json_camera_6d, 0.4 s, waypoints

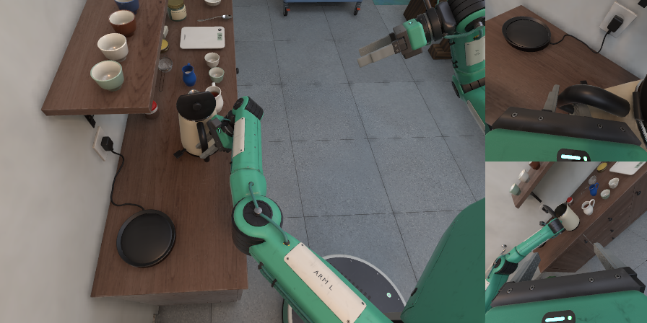R 299 -261 668, -80 25 54, 36 -51 78, 110. L -134 -36 895, -72 53 45, -41 -84 35, 28. Camera 885, 2 -50 -86
{"right": {"position": [0.299, -0.261, 0.668], "rotation": [-0.476, -0.820, -0.319, 0.364, -0.514, 0.777], "gripper": 0.110}, "left": {"position": [-0.134, -0.036, 0.895], "rotation": [-0.566, -0.064, -0.822, -0.408, -0.845, 0.346], "gripper": 0.028}}

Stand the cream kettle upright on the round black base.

{"right": {"position": [0.301, -0.260, 0.666], "rotation": [-0.474, -0.819, -0.323, 0.364, -0.516, 0.776], "gripper": 0.110}, "left": {"position": [-0.131, -0.061, 0.859], "rotation": [-0.553, -0.026, -0.833, -0.405, -0.865, 0.296], "gripper": 0.019}}
